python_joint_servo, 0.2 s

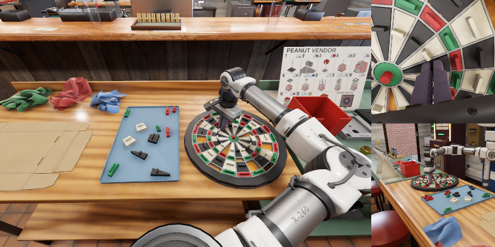R joints 75 92 -85 97 -87 95 -96, 714 -237 38, 0 0 -100, 88 47 0, 4. Torso joints 591. Base. Camera 251 -12 527, 71 -10 -69, -14 -99 0
arm.servo_j([1.305, 1.613, -1.483, 1.684, -1.521, 1.654, -1.681])
arm.gripper.move(0.004)
torso.move(0.591)
base.move(0.000, 0.000, 0.000)

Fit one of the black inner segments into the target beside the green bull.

arm.servo_j([1.307, 1.605, -1.486, 1.683, -1.522, 1.648, -1.685])
arm.gripper.move(0.018)
